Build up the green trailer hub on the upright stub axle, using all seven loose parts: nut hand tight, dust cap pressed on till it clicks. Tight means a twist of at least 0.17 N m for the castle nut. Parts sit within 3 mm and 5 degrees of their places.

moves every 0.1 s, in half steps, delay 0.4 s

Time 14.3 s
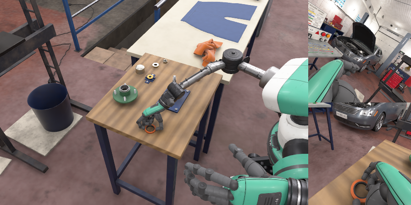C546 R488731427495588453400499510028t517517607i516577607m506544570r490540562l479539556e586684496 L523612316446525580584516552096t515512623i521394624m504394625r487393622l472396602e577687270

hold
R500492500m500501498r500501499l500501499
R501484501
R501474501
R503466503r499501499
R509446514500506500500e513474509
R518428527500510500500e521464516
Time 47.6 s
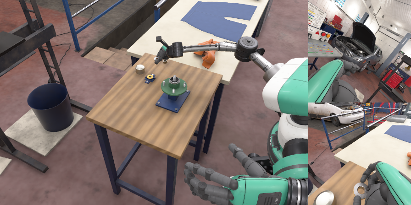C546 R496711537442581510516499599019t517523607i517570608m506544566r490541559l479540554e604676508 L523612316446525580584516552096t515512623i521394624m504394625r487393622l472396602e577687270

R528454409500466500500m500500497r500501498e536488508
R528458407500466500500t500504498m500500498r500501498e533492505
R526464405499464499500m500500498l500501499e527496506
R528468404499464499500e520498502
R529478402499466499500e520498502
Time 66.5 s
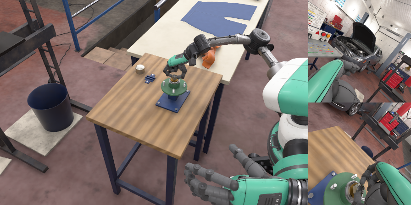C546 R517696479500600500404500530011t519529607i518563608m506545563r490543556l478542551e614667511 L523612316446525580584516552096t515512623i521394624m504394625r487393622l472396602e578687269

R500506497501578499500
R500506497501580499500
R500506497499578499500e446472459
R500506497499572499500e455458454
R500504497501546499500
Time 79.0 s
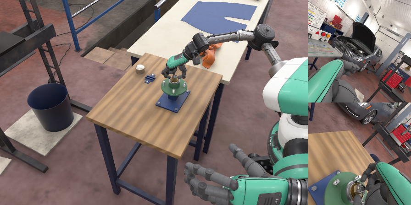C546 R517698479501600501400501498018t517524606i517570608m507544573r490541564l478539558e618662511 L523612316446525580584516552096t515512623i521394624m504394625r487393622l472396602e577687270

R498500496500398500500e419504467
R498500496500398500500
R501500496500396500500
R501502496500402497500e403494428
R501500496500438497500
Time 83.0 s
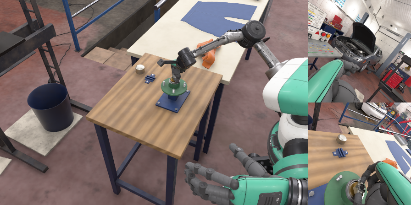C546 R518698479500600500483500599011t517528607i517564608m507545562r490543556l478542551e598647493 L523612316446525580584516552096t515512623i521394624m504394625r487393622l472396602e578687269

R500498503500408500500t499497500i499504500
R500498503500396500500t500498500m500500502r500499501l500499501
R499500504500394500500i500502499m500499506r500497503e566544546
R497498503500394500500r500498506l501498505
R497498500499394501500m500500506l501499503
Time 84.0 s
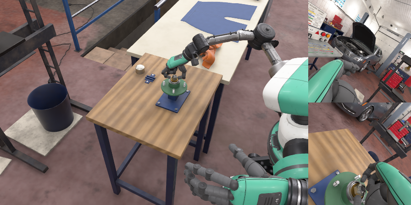C546 R517698478501600500400501504018t516524607i517570608m507544570r490540562l478540555e618660510 L523612316446525580584516552096t515512623i521394624m504394625r487393622l472396602e577687270

R497500497497394500500r500500502e422504473
R498500496497394500500
R500498494500392500500
R501502496501392499500e397500432
R500500497500400497500
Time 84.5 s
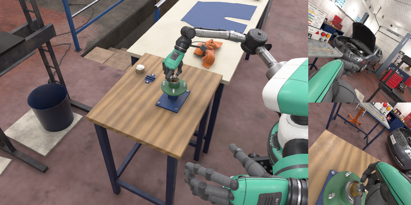C546 R516698479500600501441501420018t516524607i517570608m507543574r490540565l479539559e611666509 L523612316445525580584516552096t515512623i521394624m504394625r487393622l472396602e578687269

R500500497500436497500
hold
R503498500501496499500
hold
Rt501503500i500497500
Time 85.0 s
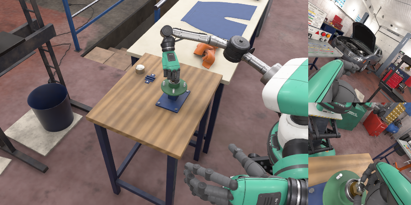C546 R516698478499600499528499404018t516524607i517570608m507544574r490540566l479539560e587666494 L523612316446525580584516552096t515512623i521394624m504394625r487393622l472396602e578687269

R501500499500496500500t501505500i500495500
R501498499500492500500
R501498499500490500500i500495500
R501498499500496500500t500497500i501495500
R500500500500524500500i501495500
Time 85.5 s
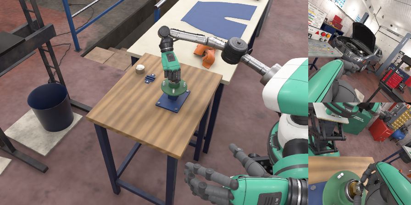C546 R516698478500600500533500406016t517525607i517568608m507544574r490540566l479539560e584666491 L523612316446525580584516552096t515512623i521394624m504394625r487393622l472396602e578687269

R500500503500554500500t500501499i501499499e551498548
R502500504500580500500t500506498i500496497m500500498r500501498l500500498
R500500506500598500500t501510497i501493496m500500497r500500497l501500497e597500569
R502498504499606501500i501492496m500500497r500500497
R503498503499608501500t501509497i502490496m500500497r500500497l501501497e599496549
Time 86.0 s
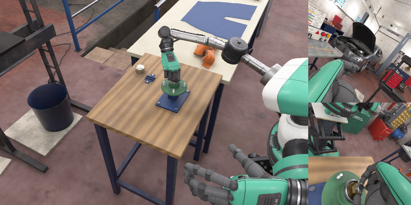C546 R516698478500600500526500403013t517525607i518562608m507544574r490540566l479539560e584667491 L523612316446525580584516552096t515512623i521394624m504394625r487393622l472396602e578687269

R503500503497608500500m500500497r500500497
R504500501499608501500m500500497r500500497l500500498
R503500500499608501500m500500497r500500497l500500498e563484514
R503500497499608501500
R503500497499606501500t500508496m500500497r500501497l500501498
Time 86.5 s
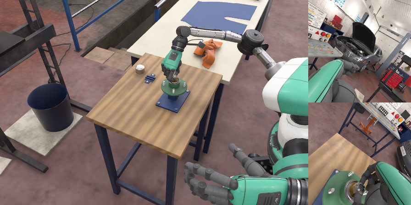C546 R516698479501600501440501420010t518528607i518563608m507544570r490540562l479540556e606666507 L523612316446525580584516552096t515512623i521394624m504394625r487393622l472396602e577687270

R501500496501606501500e496462486
R501500496501608501500
R500500494500608500500m500501498r499501499l500501499
R500500494500608500500e438448455
R500502494500608500500
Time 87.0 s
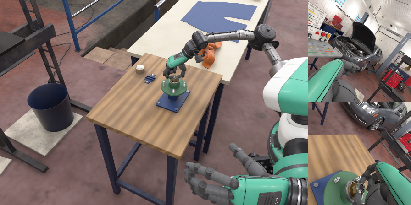C546 R517698479500600499400500504010t517529607i518564608m507544565r490541558l479540553e619662511 L523612317446525580584516552096t515512623i521394624m504394625r487393622l472396602e577687270

R498502493501608499500r500502499
R498502493501600499500e422472437
R497500494501564499500
hold
hold
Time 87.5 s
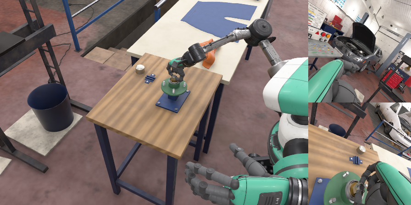C546 R518698479499600499448500585011t517529607i518564608m507545563r490542556l478542551e608650501 L523612316445525580584516552096t515512623i521394624m504394625r487393622l472396602e578687270

hold
R497500497500498500500t501505498i501491496
R497500497500492500500t500502499i500497499
R497500497500478500500t500499500i500501500
R497500500500462500500t500498500
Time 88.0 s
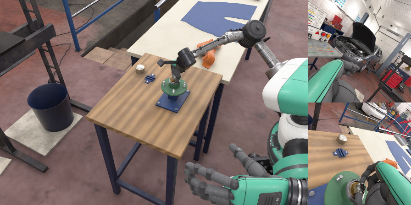C546 R518698479500600500483500599010t516529606i518564609m507545563r490543556l478542551e598647493 L523612316446525580584516552096t515512623i521394624m504394625r487393622l472396602e578687269

R499498501500434500500t500497501i500502500e549510536
R499498501500410500500t500497501i500502500
R500498503500400500500t500495500i500505499m500500502r500499501l500499501
R500500503500398500500m500499506r500500503l500498504
R499500501500398500500i499502499r500499504l500499503e557544538
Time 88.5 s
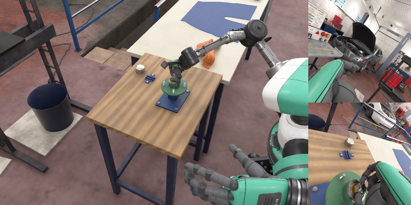C546 R517698478500600500463500593012t516528606i518566609m507545563r490543556l478542551e601648496 L523612316446525580584516552096t515512623i521394624m504394625r487393622l472396602e578687269

R499500501499398501500t500501500m500500506r500498507l501498503
R499498501499396501500t501501500m499500506l501499504
R497498503499396501500r500500503
R499500501499398501500m500500503r500500502l500501503e486520504
R497500500499398501500l500500502
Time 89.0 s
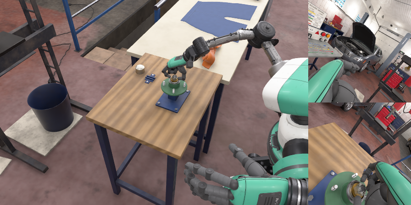C546 R517698479501600501404501527020t516522607i517571608m507544568r490542560l478540554e616657508 L523612316446525580584516552096t515512623i521394624m504394625r487393622l472396602e578687269

R497498497499398501500
R498500496499396499500r500499501
R500500497499396499500e416504467
R500500497499396499500
R501498496500398500500
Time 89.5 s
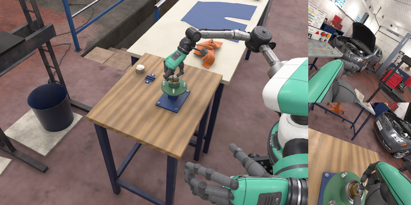C546 R516698479500600501422500438019t517524607i517570608m506544574r490541565l478539559e616664510 L523612316446525580584516552096t515512623i521394624m504394625r487393622l472396602e578687270

R501502496500404500500
R501500496500438497500e441498449
hold
R503498500501496499500
hold
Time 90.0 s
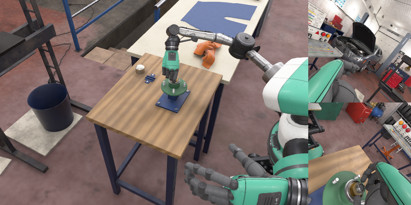C546 R516698478499600500504500400019t517524606i517570608m506544574r490540566l478539560e594666500 L523612316446525580584516552096t515512623i521394624m504394625r487393622l472396602e577687270

hold
R500500500500498500500t500503500i500497500
R500498500500494500500t500505500i500495500
R500498500500492500500
R500498500500498500500i500495500
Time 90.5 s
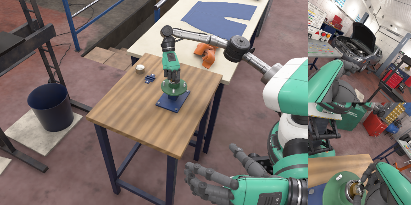C546 R516698478500600499522499403019t517524606i517570608m506544574r490540566l478539560e587666494 L523612316446525580584516552096t515512623i521394624m504394625r487393622l472396602e577687270

R500500500501522499500t500497500i501495500
R499500501501552499500i501495500
R500500503500578500500t500501499i500499499e575496557
R503498506499596501500t500506498i500496497m500500498r500500498l501501499
R503498506499602501500t501509497i501493496m500500497r500500497l501500497
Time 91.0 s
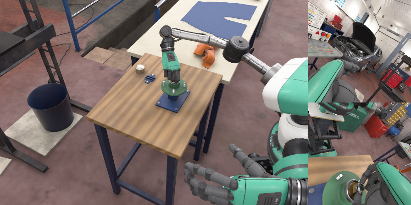C546 R516698478500600499524499403012t517527607i518564608m506544574r490540566l478539560e586666493 L523612316446525580584516552096t515512623i521394624m504394625r487393622l472396602e577687270

R502498504499604501500t501509497i502491496m500500497r500500497l501500497e591492539
R501500501499604501500t501509497i502489495m500500497r500500497l501500497
R503500500499604501500m500500497r500500497
R503500500499602501500m500500497r500500497l500500498
R504500498500602503500m500500497r500500497l500500498e533474500
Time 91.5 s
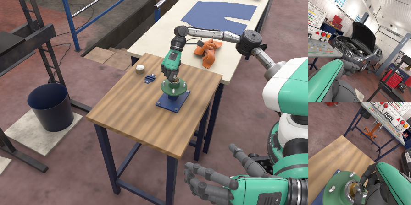C546 R516698479501600501449501414011t517528606i518564608m507544572r490540564l479539558e604666506 L523612317446525580584516552096t515512623i521394624m504394625r487393622l472396602e577687270

R503500497501602501500
R501500496500602500500m500500497r500501498l500501498
R501500496500604500500
R501502496500604500500m500500497r500501498l500501498
R500502494501604499500
